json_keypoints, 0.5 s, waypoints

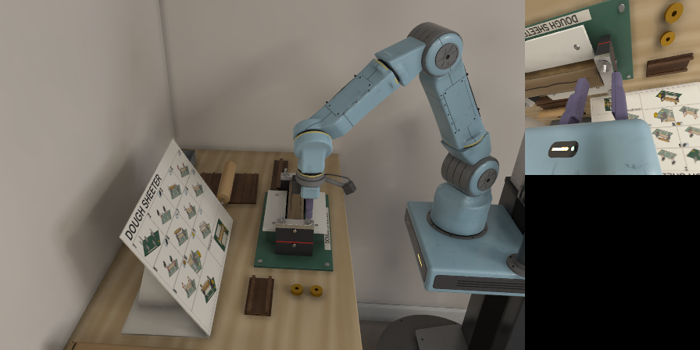R 494 204 149, -1 0 -100, 0 100 0, 35. Base. Camera 521 1126 783, 8 -86 -50, -100 -9 -1
{"arm": {"points": [495.0, 203.7, 268.7, 494.4, 176.4, 148.6, 494.3, 231.6, 148.7]}, "base": [0.0, 0.0, 0.000]}

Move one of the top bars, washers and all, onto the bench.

{"arm": {"points": [494.8, 208.5, 231.0, 494.3, 179.7, 111.2, 494.2, 234.9, 110.7]}}
